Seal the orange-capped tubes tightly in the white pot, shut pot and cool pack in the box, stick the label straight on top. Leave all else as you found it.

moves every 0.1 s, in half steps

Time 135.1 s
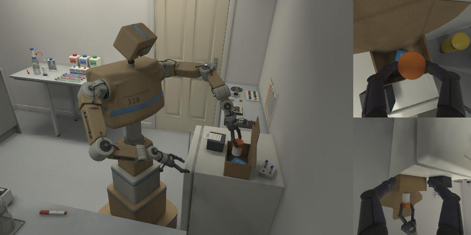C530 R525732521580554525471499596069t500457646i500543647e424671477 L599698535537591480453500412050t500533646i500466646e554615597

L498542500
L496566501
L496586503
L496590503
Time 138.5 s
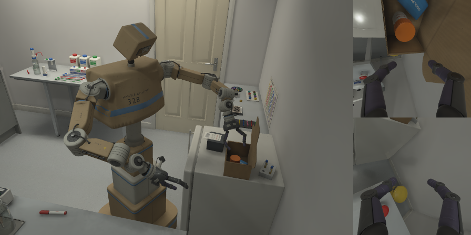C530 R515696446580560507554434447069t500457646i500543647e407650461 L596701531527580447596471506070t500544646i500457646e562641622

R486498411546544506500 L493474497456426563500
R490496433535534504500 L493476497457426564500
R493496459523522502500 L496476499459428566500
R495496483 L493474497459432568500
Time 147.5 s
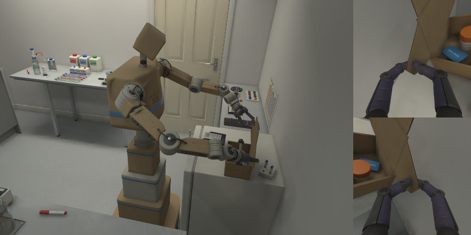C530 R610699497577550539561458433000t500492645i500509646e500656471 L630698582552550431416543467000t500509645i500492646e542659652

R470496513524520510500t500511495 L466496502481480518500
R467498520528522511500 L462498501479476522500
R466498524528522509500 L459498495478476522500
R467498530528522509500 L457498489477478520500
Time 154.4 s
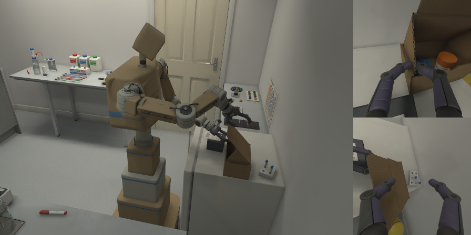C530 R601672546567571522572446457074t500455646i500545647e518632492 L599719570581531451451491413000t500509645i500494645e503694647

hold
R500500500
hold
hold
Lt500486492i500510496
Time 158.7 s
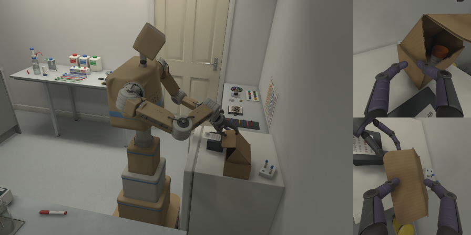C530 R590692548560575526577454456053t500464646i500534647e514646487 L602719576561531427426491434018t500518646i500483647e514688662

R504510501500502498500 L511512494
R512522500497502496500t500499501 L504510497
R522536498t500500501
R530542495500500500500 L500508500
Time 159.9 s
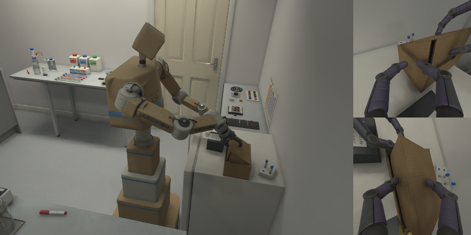C530 R597711547552579532582465454057t500463646i500536646e515650495 L603719576561530427425490434018t500518646i500483647e516687660

Ri500490499 Lt500499500
hold
hold
R490506504503500506500t500506499i500493499
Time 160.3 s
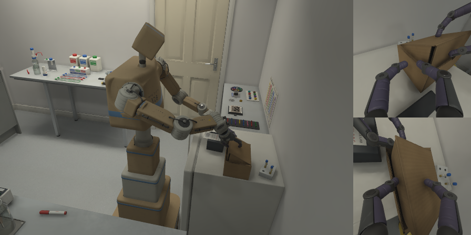C530 R597712547552580532582465454055t500463646i500534646e515651495 L603719576561530426425490434018t500518646i500483647e516687660

R485512507506500509500t500501500i500499500
R483514507t500494500i500506500
R485516507t500492500i500507500
R487522504497500496500t500492500i500507500
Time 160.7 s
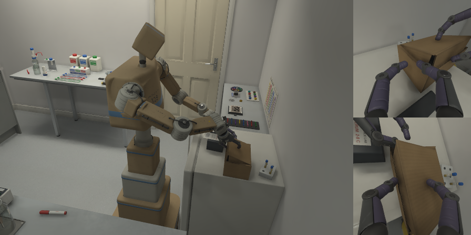C530 R594715548549580534583469453066t500459646i500542646e514652495 L603719575560531426425490434018t500518646i500483647e516687660

R486530502494500491500t500496500
R488534502494502489500t500499500i500502500 L496502503
R490534502494502491500 L493494507e500498514
R494524499497502492500i500499501 L476484527
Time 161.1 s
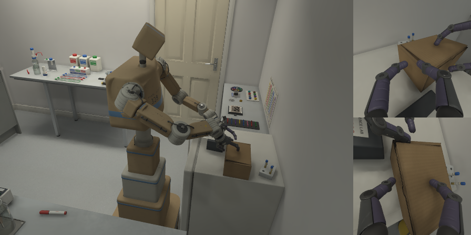C530 R593721549554578530580462454075t500455646i500547646e511658493 L603719576561531427425490434019t500518647i500483647e516687661

R494514499i500498501 L461474545t500498499
R494504501500500498500i500497501 L452472553
L459480546t500501500
Ri500495500 L474490525t500501500
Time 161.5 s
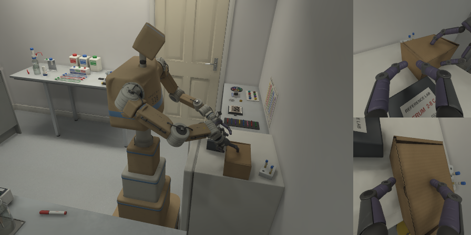C530 R593723549557577529579459455076t500456646i500548647e510659493 L595715585561532427426491434017t500517646i500483647e510688673

Ri500494500
Ri500493500
Ri500492500
Ri500492500
Ri500491500 L498496500
L500498500
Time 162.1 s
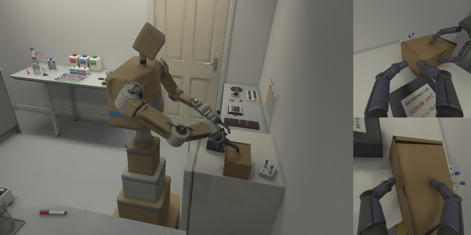C530 R593723549557577529579459455075t500456646i500547646e510659493 L594715586561531427426491434018t500517646i500483647e508688674

R494502501500500502500i500490500 L504498501
hold
Ri500489500
Ri500488500
hold
R494500501t500506500i500489500 Lt500502500i500498500
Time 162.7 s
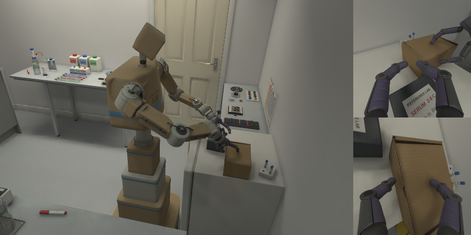C530 R593723549557577529579458454075t500456646i500547646e510659493 L595715587561531427426491434018t500517646i500483647e509688674

R490488500t500512500i500486500 L492492501503500495500
R485474497500500502500t500512500i500487500 L485488505508502486500
R479450485500500498500t500512500i500488500 L464486514519508470500
R477432472497502494500t500512500i500488500e496472456 L445488524530512452500
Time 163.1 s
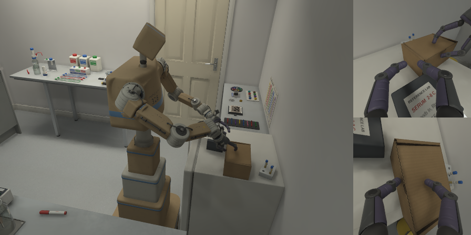C530 R591719548557577528579458455049t500469646i500535646e510658490 L592713588562530428424502435022t500519646i500481647e506688677

R475430450494502489500t500512500i500488500 L425490534543514436500
R473440430493504481500t500505500i500488500 L411496538552514424500
R475452413490506475500t500502500i500498500 L408498541553514422500
R475460403487508472500t500507498i500492498 L406500541557512419500
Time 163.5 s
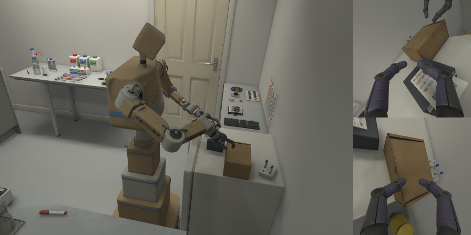C530 R587706534567571522571447455027t500479646i500522647e503655475 L576712596568521430433558454022t500519646i500481647e493687689

R477466406487508472500t500503499i500497499 L408500541557510419500e438484541
R479470416487506474500t500506498i500490497 L412504540557506421500e443486532
R485478438490506479500t500500501i500499500 L425520536552504428500
R489486461494504487500t500505499i500493498 L444538526545502441500
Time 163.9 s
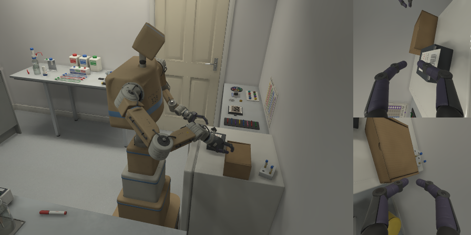C530 R583700517579559513559431457015t500484645i500516645e491655462 L559714604573510432475596488022t500519646i500481647e481684696

R495492481t500496501i500503502 L464556516531500458500
L481564507520500474500
L492552501
L498534500
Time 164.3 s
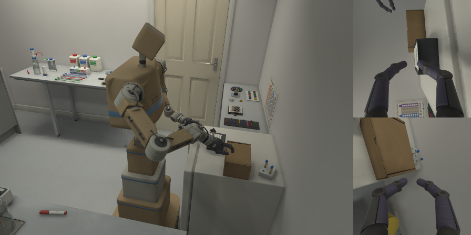C530 R582699515581558512557429458020t500481646i500518646e489655460 L554724607574505433496600503022t500519646i500481647e477687692

R498496500 L498518500500500500500
L498508500
hold
hold
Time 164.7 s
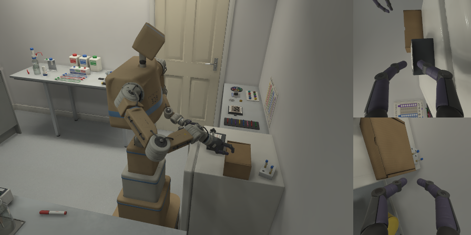C530 R582699515581558512557429458021t500481646i500519646e489655460 L554728606574505433496600503022t500519646i500481647e477688690

hold
R511498506504502501500t500504500i500496500 L504498497t500495500i500506500
R527498516511504502500 L511498494
R554496527521506504500t500504500i500495500e538500534 L520498486t500495500i500506500
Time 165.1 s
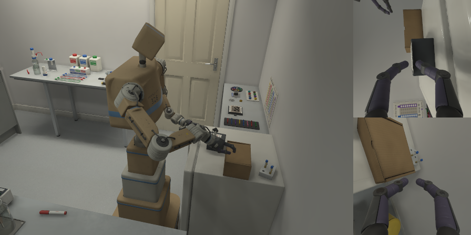C530 R586699517580558513557432453015t500484646i500516646e491655462 L556728606574505433496600504013t500515646i500486647e478689689

R574498540530508509500t500504500i500495500e554500551 L527496483t500495500i500506500
R587500546535508512500t500504500i500495500e560502567 L526498483t500495500i500506500
R590504547537510512500t500504500i500495500e560502577 L518498489t500495500i500506500
R585516544537510512500t500504500i500495500 L507498493t500495500i500506499
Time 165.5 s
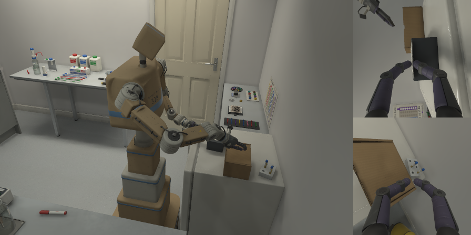C530 R605701525577560523558451435005t500489646i500510647e503655475 L561728602574505433496600503000t500509646i500492647e481690686

R571528536533510513500t500504500i500495500 Lt500495500
R549532526526508510500t500504500i500495500 Lt500498499i500505498
R527524516517506505500t500504500 Lt500495497i500510495
R511514506t500501500i500497499 Lt500492495i500514493
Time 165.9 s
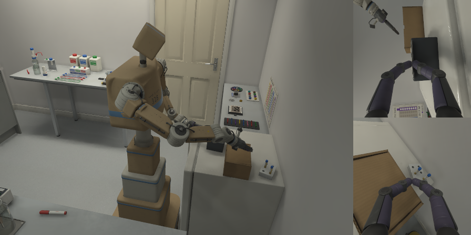C530 R615707530574560529557466425000t500493646i500507647e510656488 L561728602574505433496600503000t500508646i500494646e481690686

Rt500505498i500491496 Li500513494
R496498499500500500500t500504498i500493497 Lt500492496
L496496501
L496490501
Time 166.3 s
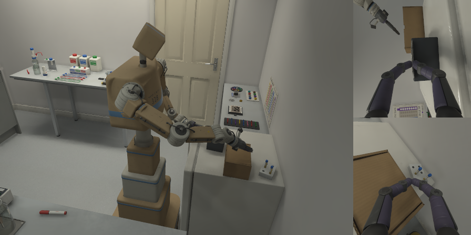C530 R615707531574560529557466425000t500493646i500505647e511656489 L561728602574505433496600503000t500507645i500494646e481690686

L496480501
Rt500503499i500495498 L494460501
L494440499
L502426487500498502500
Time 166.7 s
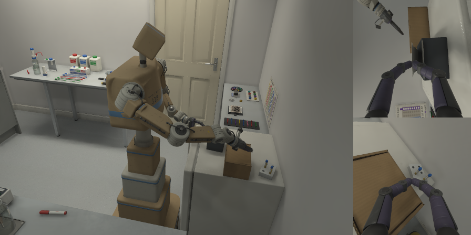C530 R615707531574560529557466425000t500493646i500506647e511656489 L560721602574506433496600504000t500507645i500495646e481688690

L515422471501498504500
L530422450501498504500
Rt500502499 L543426434501498506500
L548434425501498508500e560520447
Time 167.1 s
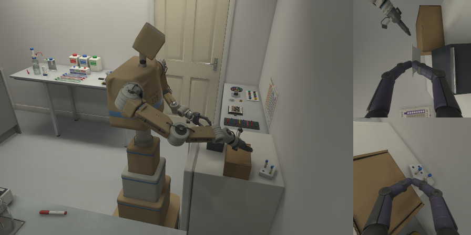C530 R615707531574560529557466425000t500492646i500506647e511656489 L566707593575509434492600504000t500507645i500495646e486689687

Ri500496498 L551436422501498508500
Rt500502498 L551444422503498508500
L552458424504498510500
L551482422504498510500
